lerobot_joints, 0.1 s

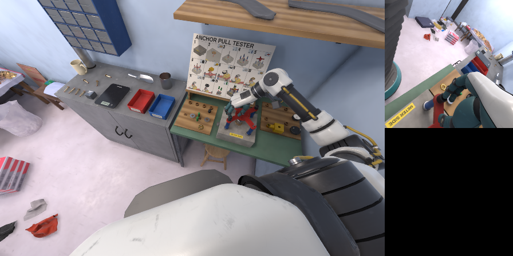R joints 2 61 111 93 -80 -55, 375 -344 1006, 1 1 -100, 27 96 1, 29, tips 15 24 125, 24 68 125, 7 69 125, -10 40 66, -22 39 60. Torso joints 450. Base. Camera 52 -26 1537, 50 -16 -85, -30 -95 0
{"j1.pos": 2.0, "j2.pos": 60.6, "j3.pos": 111.2, "j4.pos": 93.2, "j5.pos": -79.8, "j6.pos": -54.9, "grip.pos": 30, "thumb_x.pos": 14.7, "thumb_y.pos": 24.4, "thumb_z.pos": 124.8, "index_x.pos": 24.2, "index_y.pos": 67.7, "index_z.pos": 124.7, "middle_x.pos": 6.8, "middle_y.pos": 69.0, "middle_z.pos": 124.9, "ring_x.pos": -9.9, "ring_y.pos": 40.4, "ring_z.pos": 65.7, "little_x.pos": -21.6, "little_y.pos": 39.1, "little_z.pos": 59.5, "t1.pos": 449.8, "forward.pos": 0.0, "left.pos": 0.0, "turn_left.pos": 0.0}

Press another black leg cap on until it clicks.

{"j1.pos": 2.0, "j2.pos": 57.9, "j3.pos": 109.4, "j4.pos": 90.7, "j5.pos": -81.1, "j6.pos": -56.4, "grip.pos": 31, "thumb_x.pos": 14.8, "thumb_y.pos": 24.2, "thumb_z.pos": 124.4, "index_x.pos": 24.2, "index_y.pos": 69.2, "index_z.pos": 125.5, "middle_x.pos": 6.7, "middle_y.pos": 69.7, "middle_z.pos": 124.9, "ring_x.pos": -9.9, "ring_y.pos": 40.4, "ring_z.pos": 65.8, "little_x.pos": -21.4, "little_y.pos": 39.1, "little_z.pos": 59.6, "t1.pos": 449.4, "forward.pos": 0.0, "left.pos": 0.1, "turn_left.pos": 0.0}
